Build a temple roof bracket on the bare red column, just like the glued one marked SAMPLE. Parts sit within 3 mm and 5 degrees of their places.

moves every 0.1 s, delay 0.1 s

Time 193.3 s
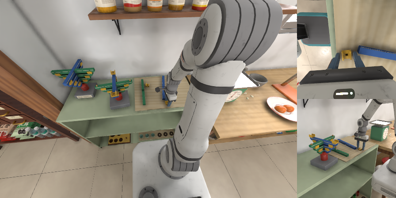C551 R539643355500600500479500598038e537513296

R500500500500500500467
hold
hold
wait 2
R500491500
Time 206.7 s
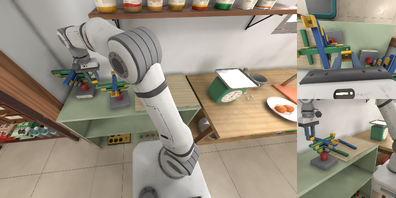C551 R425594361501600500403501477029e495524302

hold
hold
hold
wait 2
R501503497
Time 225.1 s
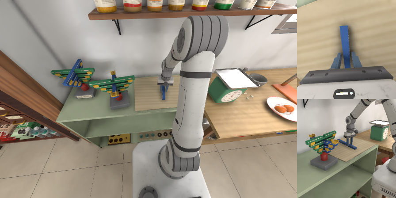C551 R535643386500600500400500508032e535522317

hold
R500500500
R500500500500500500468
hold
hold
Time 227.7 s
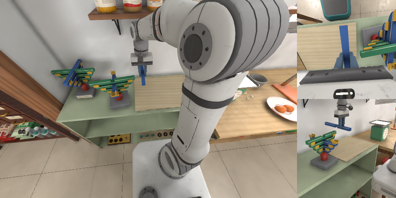C551 R493590369501600501401501490019e529510286

R448485479500494501500
R447488479500494501500
R447492479499494501500
R449496480499495501500
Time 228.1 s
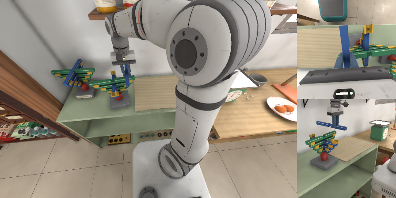C551 R471584361500600500402500481019e524511285

R456502482500496500500
R465507486
R478509491500499501500
R489510495
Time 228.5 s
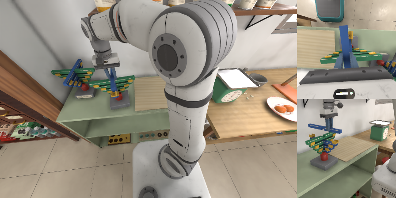C551 R455585354501600500403501477019e518512287

R496506498
hold
hold
R500500500
hold
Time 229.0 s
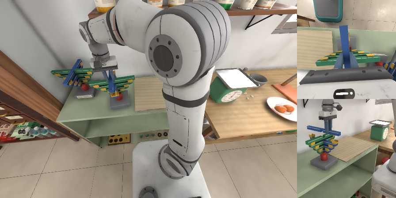C551 R453587353500600500403500476019e516513288

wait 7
R500507501502500500500
R499514501503500500500
R499515500
R500511500
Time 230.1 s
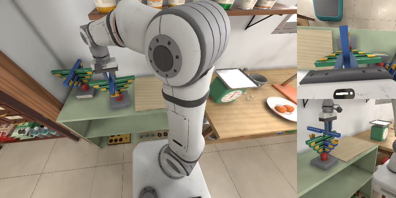C551 R452590353500600502403500476019e516513288

R501508500
R500508500
R500507500
R500505500
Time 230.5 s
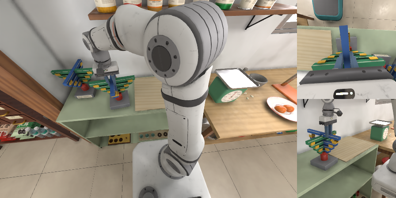C551 R452594353500600502403500476019e516513288

R500504500
R500505500
R500506500
R501505499
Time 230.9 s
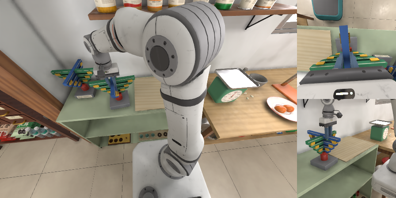C551 R452597353500600502403500476019e515513289

R501503499
hold
hold
R500500501500500500510
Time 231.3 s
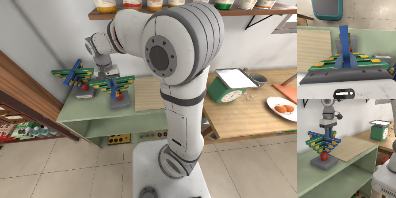C551 R453598353500600502403500476019e515513289

hold
hold
hold
hold
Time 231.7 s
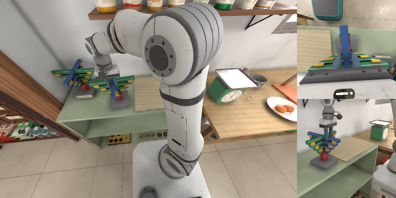C551 R453598353500600502403500476029e515513289

hold
R500492500
R501482499
R506472498
R514468496
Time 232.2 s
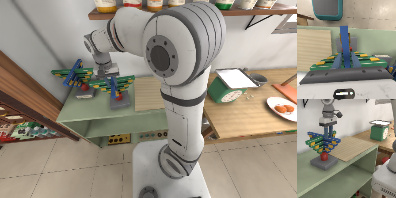C551 R453595353500600502403500476029e516513288

R527468493
R539474490500500500531
R546483488
R547491488
